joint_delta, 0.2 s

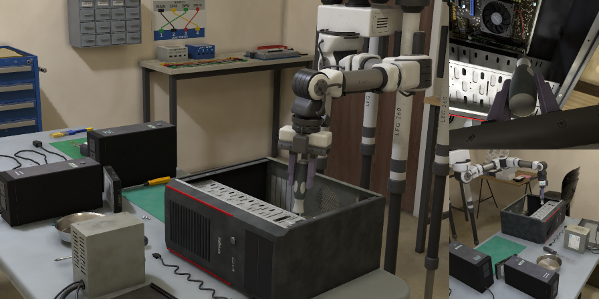R joints -74 96 90 84 83 87 146, 744 306 238, 6 -2 -100, -41 91 -4, 31. Torso joints 674. Base. Camera 1837 1256 731, -64 -71 -28, -75 67 1

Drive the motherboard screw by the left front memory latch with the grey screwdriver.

R495510506501486490193491 B500500500
